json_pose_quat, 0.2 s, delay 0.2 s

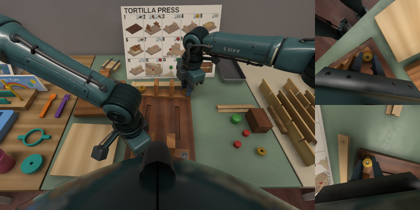R 537 -113 63, 0 0 -100, -91 -41 0, 25. L 294 65 67, 0 0 -100, 77 63 0, 27. Base. Head 0 51. Camera 106 0 503, 63 0 -78, 0 -100 0
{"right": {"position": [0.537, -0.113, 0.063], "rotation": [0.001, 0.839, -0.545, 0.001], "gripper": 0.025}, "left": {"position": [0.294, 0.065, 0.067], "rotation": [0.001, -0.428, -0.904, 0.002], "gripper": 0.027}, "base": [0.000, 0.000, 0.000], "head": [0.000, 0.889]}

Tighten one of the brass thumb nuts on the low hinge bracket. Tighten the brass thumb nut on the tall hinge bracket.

{"right": {"rotation": [0.001, 0.635, -0.773, 0.001], "gripper": 0.000}, "left": {"position": [0.293, 0.066, 0.067], "rotation": [-0.001, -0.687, -0.726, 0.003], "gripper": 0.000}}
